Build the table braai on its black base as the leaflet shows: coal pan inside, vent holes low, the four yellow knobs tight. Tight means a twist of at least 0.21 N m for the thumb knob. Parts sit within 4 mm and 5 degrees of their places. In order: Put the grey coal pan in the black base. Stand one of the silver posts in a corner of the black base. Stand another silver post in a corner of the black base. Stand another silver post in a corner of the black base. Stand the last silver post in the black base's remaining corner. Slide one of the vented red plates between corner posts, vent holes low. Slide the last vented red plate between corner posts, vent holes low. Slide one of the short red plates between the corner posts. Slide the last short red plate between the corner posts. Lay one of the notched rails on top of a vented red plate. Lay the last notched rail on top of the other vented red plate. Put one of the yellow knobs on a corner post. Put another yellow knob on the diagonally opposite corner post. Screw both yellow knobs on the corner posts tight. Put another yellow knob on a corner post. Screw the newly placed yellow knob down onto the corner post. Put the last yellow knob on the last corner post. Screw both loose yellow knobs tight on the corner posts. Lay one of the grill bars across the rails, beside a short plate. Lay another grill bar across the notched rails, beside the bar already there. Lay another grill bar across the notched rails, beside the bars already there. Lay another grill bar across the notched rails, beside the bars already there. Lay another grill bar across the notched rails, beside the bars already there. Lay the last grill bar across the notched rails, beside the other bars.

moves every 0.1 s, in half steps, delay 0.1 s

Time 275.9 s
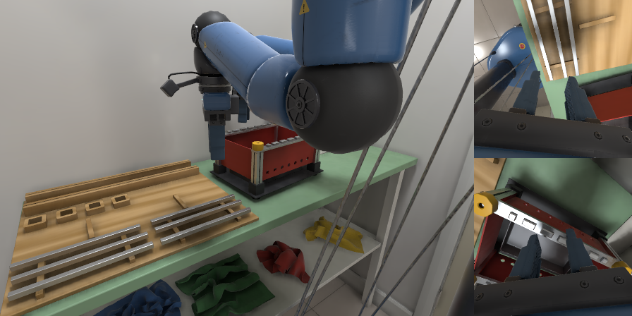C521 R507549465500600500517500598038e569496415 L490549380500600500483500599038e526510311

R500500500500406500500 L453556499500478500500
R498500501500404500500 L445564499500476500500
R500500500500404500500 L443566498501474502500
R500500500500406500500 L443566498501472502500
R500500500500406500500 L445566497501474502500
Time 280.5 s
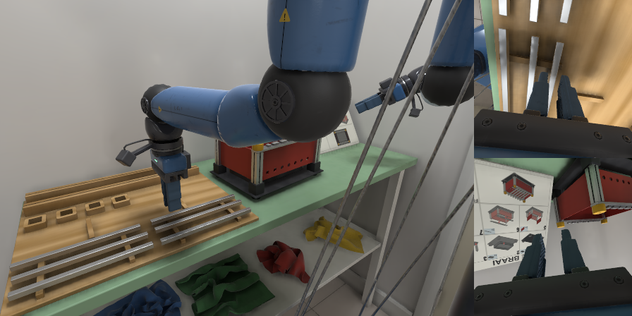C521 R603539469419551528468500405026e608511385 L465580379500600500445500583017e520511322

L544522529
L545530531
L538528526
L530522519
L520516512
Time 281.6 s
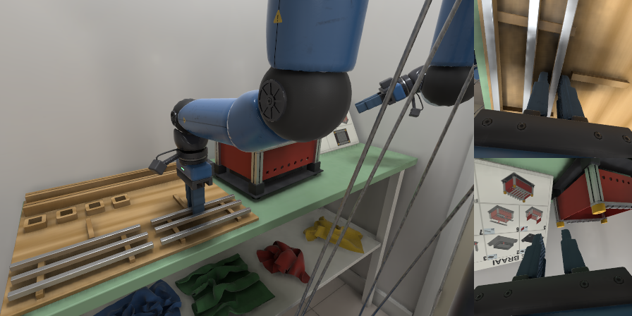C521 R603539469419551528467500405026e608511385 L477588387500600500445500583017e520511322

hold
hold
hold
L500496500
L501472502500498500500
L503446505
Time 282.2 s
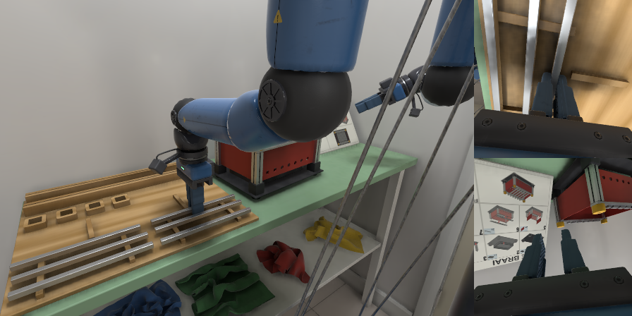C521 R602539469419551528467500405026e608511385 L477587387500600500445500583009e520511322

L511430512500492500500
L523422522500484500500
L532418536500478500500
L540418547500472500500
L545424553499468498500
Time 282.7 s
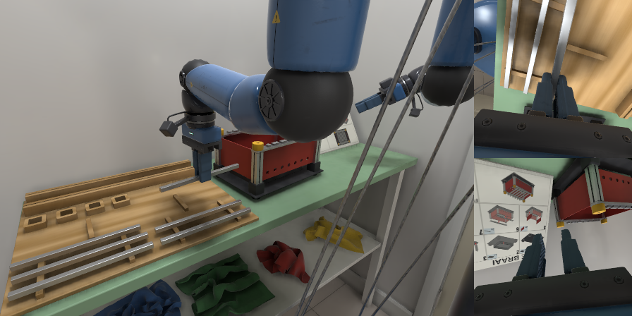C521 R603539469419551528467500405026e608511385 L482566393499600500433499574009e520511322

L549434556499466498500
L550452558500464500500
L551466560500462500500
L552476559501464497500
L551482560502464499500
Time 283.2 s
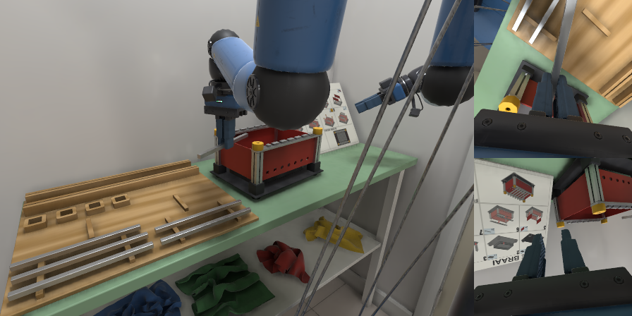C521 R602539469419551528467500405026e608511385 L494553407499600499414500551009e517510332

L551484560500464500500
L551484557500464500500
L545486549502468499500
L537490542502472499500
L532494537499476498500
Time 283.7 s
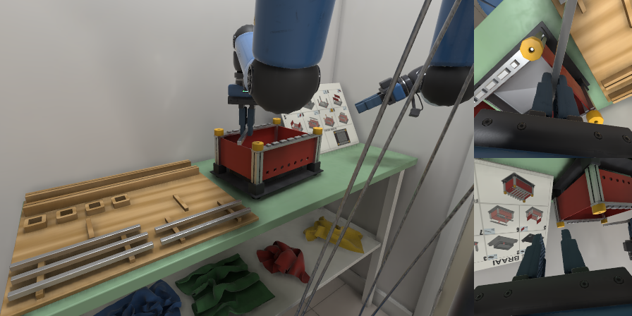C521 R603539469419551528467500405026e608511385 L508549423499600500402499519009e518507345

L532496536499478498500
L533498539502476499500
L538500544502474499500
L538500544500472500500
L540502543500472500500
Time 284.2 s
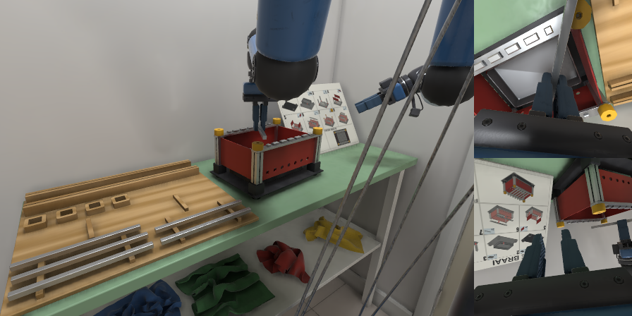C521 R602539469419551528467500405026e608511385 L519549435500600500400500492009e520504355

L543504550502470499500
L548506554502466499500
L551506557500464500500
L550506558500464500500
L550506558502464499500
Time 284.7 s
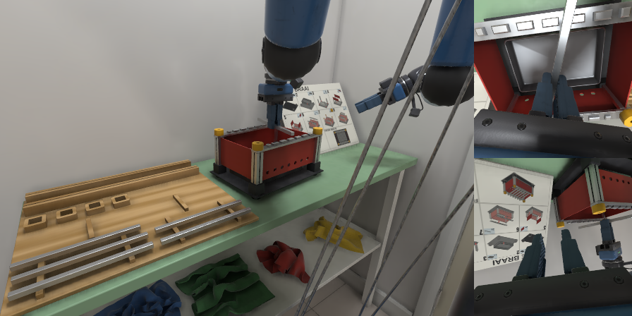C521 R602539469419551528467500405026e608511385 L532551450500600499408500461009e524497369

L548506554502466499500
L541504544500472500500
L530502532500480500500
L515500517502488499500
hold
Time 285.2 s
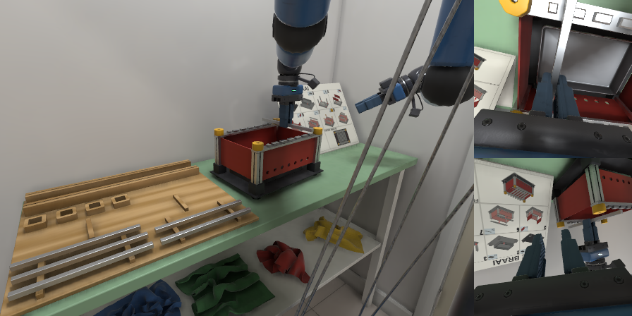C521 R603539469419551528467500405026e608511385 L542553462500600499421499438009e530486383

L499498498
hold
L500498500
hold
L500502500
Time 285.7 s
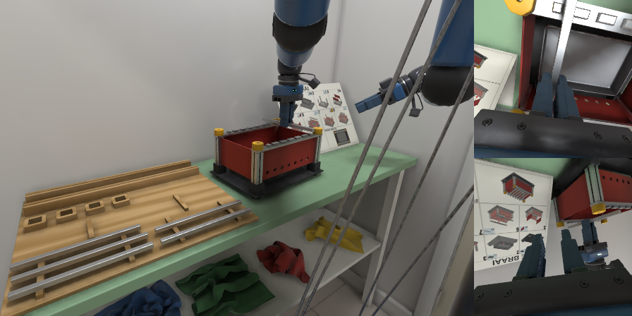C521 R602539469419551528467500405026e608511385 L542553462500600500422500438009e530485383

L502510499501500502500
L502518499
L500520500
L500514500
L500506500
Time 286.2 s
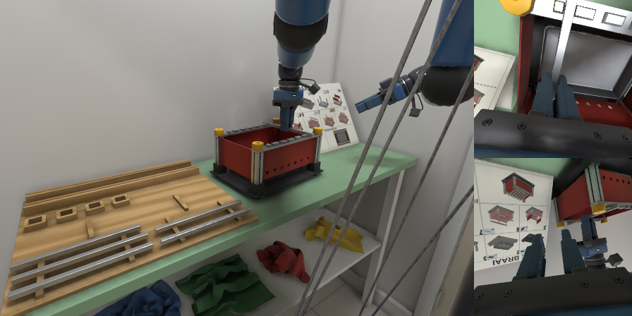C521 R603539469419551528467500405026e608511385 L543556462500600500422500438009e531485384

hold
hold
L500504500500502500513
hold
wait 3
L500500500
